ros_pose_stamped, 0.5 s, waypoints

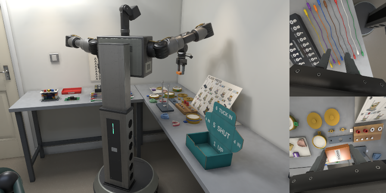R 453 -330 272, 1 0 -100, -76 -65 0, 64. L 350 378 212, 0 -17 -99, -100 0 0, 40. Base. Camera -1264 -660 624, 88 34 -32, 36 -93 0
right_pose: {position: {x: 0.4534, y: -0.3303, z: 0.2716}, orientation: {x: -0.908, y: 0.418, z: -0.003, w: 0.001}}
right_gripper: {position: 0.0637}
left_pose: {position: {x: 0.3497, y: 0.3781, z: 0.2121}, orientation: {x: 0.704, y: -0.705, z: 0.061, w: 0.060}}
left_gripper: {position: 0.0399}
base: {forward: 0.0000, left: 0.0000, turn_left: 0.000}

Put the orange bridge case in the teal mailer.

right_pose: {position: {x: 0.4528, y: -0.3308, z: 0.2715}, orientation: {x: -0.908, y: 0.419, z: -0.002, w: 0.001}}
right_gripper: {position: 0.0602}
left_pose: {position: {x: 0.3495, y: 0.3786, z: 0.2120}, orientation: {x: 0.707, y: -0.702, z: 0.059, w: 0.060}}
base: {forward: -0.0448, left: 0.0069, turn_left: -0.317}
